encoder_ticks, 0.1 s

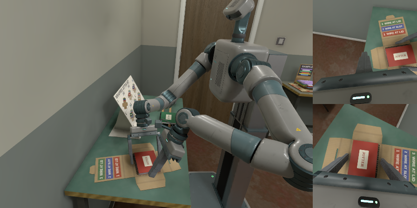R joints 43 -9 -57 79 -131 87 145, 511 252 23, -10 44 -89, 98 18 -1, 128. L joints 8 74 -20 133 -132 78 58, 492 447 124, 45 7 -89, 17 -99 0, 0. Torso joints 778. Base. Camera 540 1001 670, -8 -91 -42, -100 6 5
2533,1950,1396,2948,557,3036,3695,128,2140,2887,1825,3563,546,2937,2707,0,778,0,0,2048

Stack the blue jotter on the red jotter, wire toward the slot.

2537,1949,1398,2954,560,3044,3700,128,2141,2887,1825,3563,546,2938,2707,0,778,0,0,2048
